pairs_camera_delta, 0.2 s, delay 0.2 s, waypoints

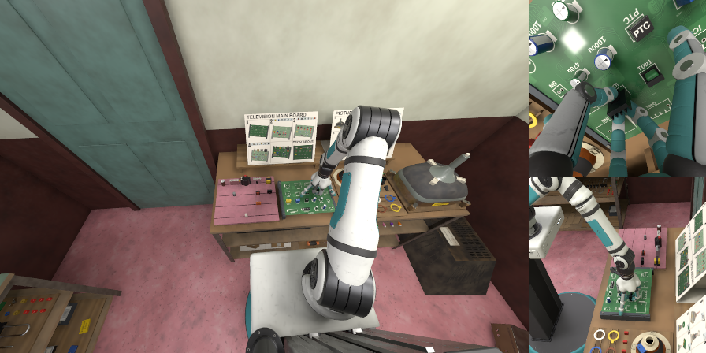R 296 80 1012, 0 61 79, -4 -79 61, 11, tips 0 -14 146, 89 -29 145, 5 11 145, -7 12 145, -95 -31 143. Base. Camera 909, 0 -61 -79

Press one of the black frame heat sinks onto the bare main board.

position x=+0 y=-3 z=-3 rotation rx=+0.0 ry=-0.4 rz=-0.4 grip=+2 thumb thumb_x=+0 thumb_y=-1 thumb_z=+0 index index_x=+0 index_y=+0 index_z=+0 middle middle_x=+0 middle_y=+1 middle_z=+0 ring ring_x=+0 ring_y=+1 ring_z=+0 little little_x=-1 little_y=+0 little_z=+0 | base forward=+0 left=+0 turn_left=+0.0
